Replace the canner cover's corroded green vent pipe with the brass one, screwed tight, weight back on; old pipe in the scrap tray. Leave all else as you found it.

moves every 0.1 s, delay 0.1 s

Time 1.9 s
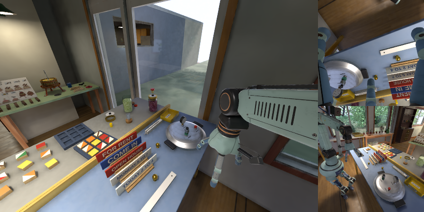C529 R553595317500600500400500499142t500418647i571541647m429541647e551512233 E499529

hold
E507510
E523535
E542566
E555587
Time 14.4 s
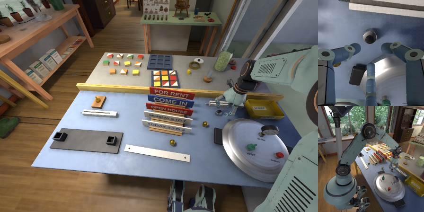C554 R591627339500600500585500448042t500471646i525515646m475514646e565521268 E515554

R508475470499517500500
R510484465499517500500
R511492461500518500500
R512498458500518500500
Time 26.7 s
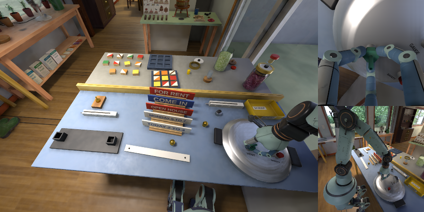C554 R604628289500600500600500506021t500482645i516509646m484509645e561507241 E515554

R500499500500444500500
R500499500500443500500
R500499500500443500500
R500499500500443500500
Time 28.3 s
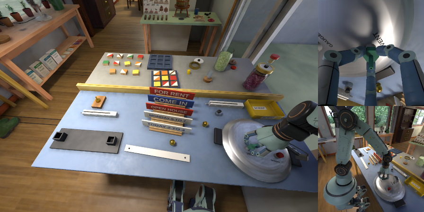C554 R604628289500600499403500476021t500482645i516509646m484509645e561507241 E515554

R499498500500474500500i487490492
hold
hold
hold
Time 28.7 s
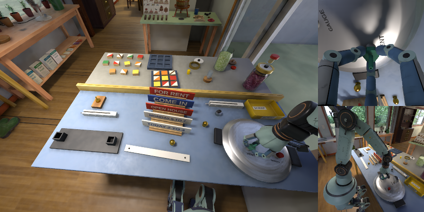C554 R604628289500600500415500447021t500481646i517508646m484509645e560507241 E515554

Rt500506498i493496497m506496497
R500498500500501500500t500501500i499500500m500500501
R500498500500502500500t500498500i502501500m498501500
R500499500500505500500t500496500i503502500m497502500
R500499500500517500500t500496499i503502499m497502499
R500500500500531500500
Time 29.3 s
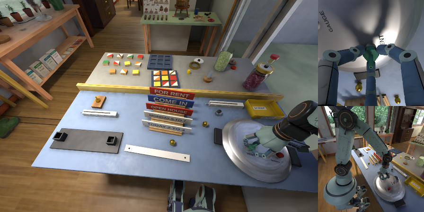C554 R604628289500600500413500450026t500479646i519510646m482510646e560507241 E515554

R500500500500544500500t500498500i503502500m497502500
R500501500500552500500t500498501i503502501
R500500500500556500500t500498501i502502501m498501501
R500500500500556500500m498501501
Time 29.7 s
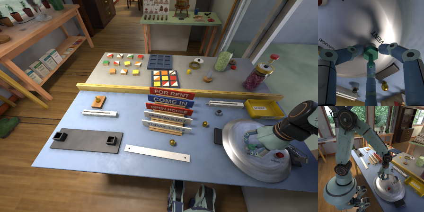C554 R604628289500600500400500508033t500475646i522512646m479512646e560507241 E515554

R500500500500556500500
R500501500500556500500t500499500
R500501500500556500500
R500500500500556501500
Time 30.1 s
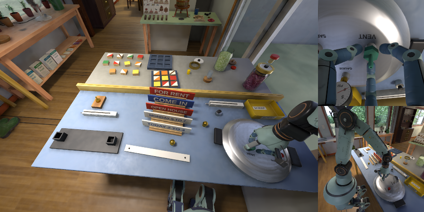C554 R604628289500600500439500579036t500474646i523513647m477513647e560507241 E515554

R500500500500557501500
R500500500500557500500
R500500500500556500500
R500500500500556500500
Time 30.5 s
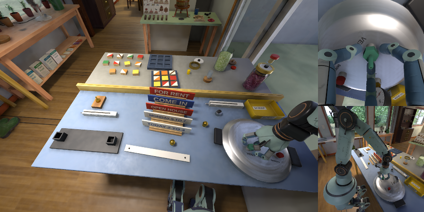C554 R604628289500600500518500598036t500473646i523513647m477513647e560507241 E515554

R500500500500556500500
R500500500500556500500
R500500500500556500500
R500500500500556500500
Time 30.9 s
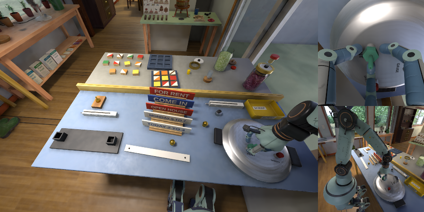C554 R604628289500600500585500552036t500473646i523513647m477513647e560507241 E515554

R500500500500557500500
R500500500500556500500
R500501500501555500500
R500501500501556500500
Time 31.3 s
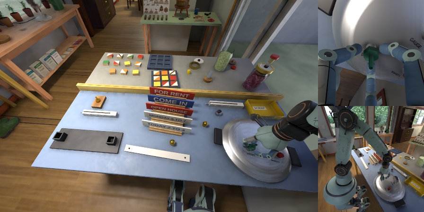C554 R604628289500600499596500472036t500473646i523513647m477513647e560507241 E515554

R500500500500556500500
R500500500500555500500
R500500500500548500500
R500500500500539500500t500505500i495497500m505497500
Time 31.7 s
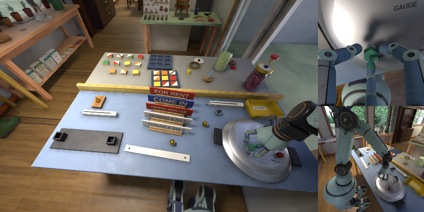C554 R604628289500600500544500410036t500473646i523513647m477513647e560507241 E515554

R500500500500525500500t500503500i498499499m502499499
R500500500500512500500t500505498i493496497m507496497
Rt500504500i496498500m504497500
Rm502499501
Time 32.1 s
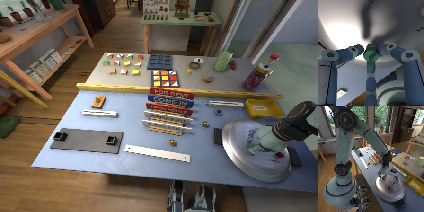C554 R604628289500600500505500400028t500477646i519511646m481511646e560507241 E515554

Ri503502501m497502501
Rt500504500
R500500500500497500500t500503500i499500500m501500500
R500500500500481500500t500504498i492495497m508495497
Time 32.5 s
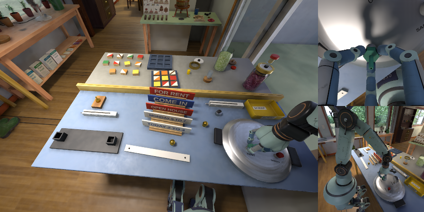C554 R604628289500600500505500400026t500481646i519511646m481511646e560507241 E515554

R500500499500463500500t500508496i485491494m514491494
R499500499500451500500t500512494i483490492m517490492
R499500500500446500500i485492492m516492492
R500500500500444500500
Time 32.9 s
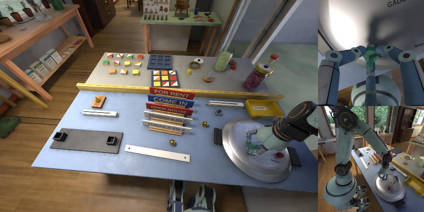C554 R604628289500600500549500413021t500482646i516509646m483509646e560507241 E515554

R500499500500444500500i485492492m515492492
R500499500500444500500
R500499500500444500500
R500499500500443500500
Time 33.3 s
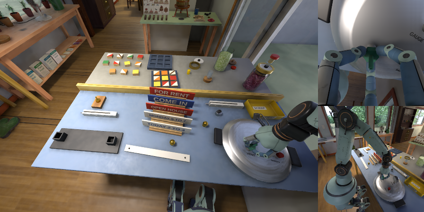C554 R604628289500600500597500477021t500482646i516509646m483509646e560507241 E515554

R500499500500444500500
R500499500500444500500
R500499500500444500500
R500499500500444500500
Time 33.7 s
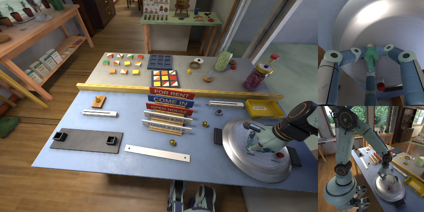C554 R604628289500600500582500558021t500482646i516509646m483509646e560507241 E515554

R500499500500443500500i486491492
R500499500500444500500
R500499500500444500500
R500499500500444499500
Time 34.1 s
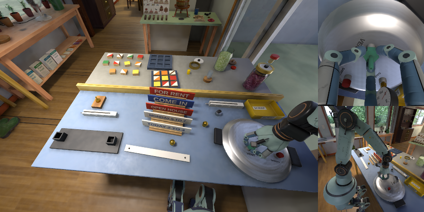C554 R604628289500600500512500599021t500482646i516509646m483509646e560507241 E515554

R500499501500444499500
R500499501500443500500
R500499500500444500500
R500499500500444500500
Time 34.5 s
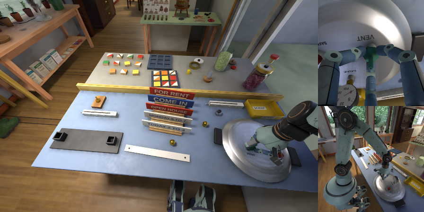C554 R604628289500600500434500575021t500482646i516508646m484509646e560507241 E515554

R500499500500444500500
R500499501500444500500
R500499501500444500500
R500499500500448500500
